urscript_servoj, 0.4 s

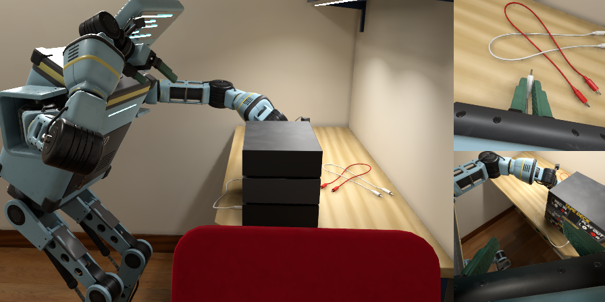R joints 120 42 -29 132 -74 89 22, 354 -106 387, 32 70 -63, 94 -33 12, 110. L joints 118 31 -98 71 -132 62 74, 757 267 44, 63 22 -74, 33 -95 -1, 11. Torso joints 330. Base. Camera 856 -1131 551, -27 91 -32, 96 28 -1
servoj([2.1001, 0.7356, -0.5044, 2.3037, -1.2854, 1.5603, 0.3840]) # right
rq_move(0) # right
servoj([2.0573, 0.5343, -1.7045, 1.2431, -2.2971, 1.0900, 1.2899]) # left
rq_move(230) # left
set_torso([0.330])
set_base([0.000, 0.000, 0.0000])

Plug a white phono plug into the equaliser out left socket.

servoj([2.1427, 0.6735, -1.6986, 1.5980, -2.2996, 1.2513, 1.3882]) # left
rq_move(255) # left
set_base([0.000, 0.000, 0.0002])
